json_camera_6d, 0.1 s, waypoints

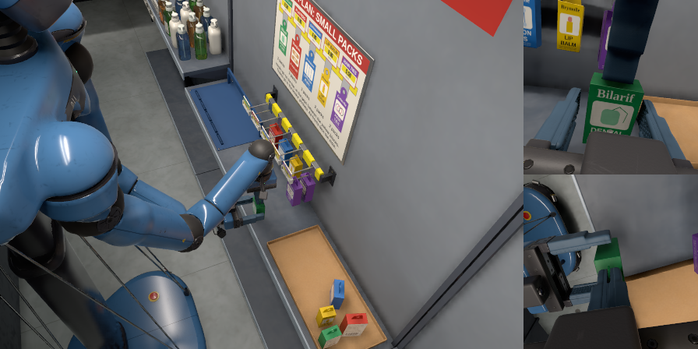R -9 80 1325, -4 65 76, 96 -18 21, 2. L -15 112 1360, 96 -19 21, 28 74 -62, 67. Base. Camera 1988, 4 -65 -76
{"right": {"position": [-0.009, 0.080, 1.325], "rotation": [-0.271, -0.738, 0.618, 0.962, -0.181, 0.205], "gripper": 0.002}, "left": {"position": [-0.015, 0.112, 1.360], "rotation": [0.035, -0.651, -0.759, 0.275, 0.736, -0.618], "gripper": 0.067}, "base": [0.000, 0.000, 0.000]}

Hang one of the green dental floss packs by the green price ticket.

{"right": {"position": [-0.009, 0.081, 1.324], "rotation": [-0.271, -0.738, 0.618, 0.962, -0.181, 0.205], "gripper": 0.000}, "left": {"position": [-0.015, 0.112, 1.360], "rotation": [0.047, -0.654, -0.755, 0.275, 0.735, -0.620], "gripper": 0.044}, "base": [0.000, 0.000, 0.000]}
